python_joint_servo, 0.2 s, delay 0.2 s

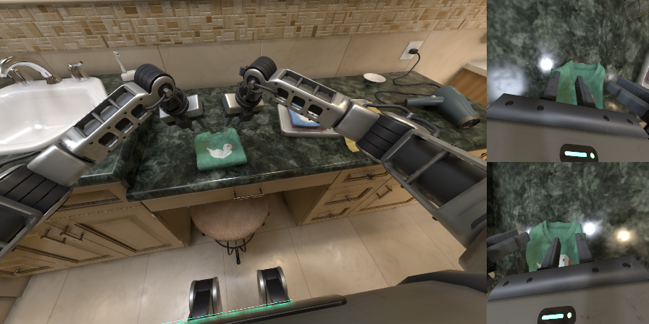R joints 67 22 -65 81 -121 73 37, 584 -39 84, 39 31 -87, 32 -93 -19, 29. L joints 60 22 -54 86 -131 82 47, 581 76 82, 42 -23 -88, -7 -97 22, 30. Torso joints 317. Base. Head -8 50. Camera 116 -11 430, 64 -9 -77, -14 -99 0
right.servo_j([1.176, 0.382, -1.134, 1.417, -2.107, 1.267, 0.638])
right.gripper.move(0.029)
left.servo_j([1.043, 0.392, -0.942, 1.494, -2.288, 1.423, 0.821])
left.gripper.move(0.030)
torso.move(0.317)
base.move(0.000, 0.000, 0.000)
head.move(-0.139, 0.873)

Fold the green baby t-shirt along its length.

right.servo_j([1.177, 0.401, -1.180, 1.461, -2.146, 1.231, 0.513])
left.servo_j([1.059, 0.399, -1.012, 1.524, -2.336, 1.410, 0.709])
head.move(-0.140, 0.875)
